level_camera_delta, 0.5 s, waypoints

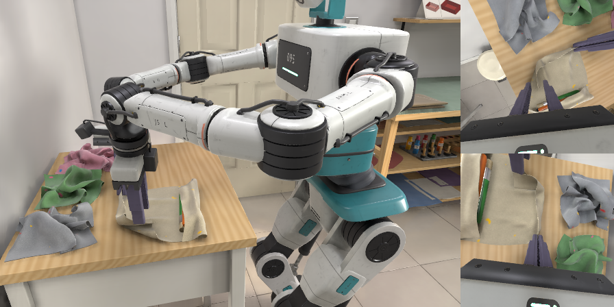R -280 450 761, -2 96 -29, -98 -7 -17, 2. L -191 413 610, -4 98 20, -2 -20 98, 33. Base. Camera 1270, 0 41 91, 100 0 0

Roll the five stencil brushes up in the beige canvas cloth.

R500501500500500500503 L499528506500494499496 B500500500
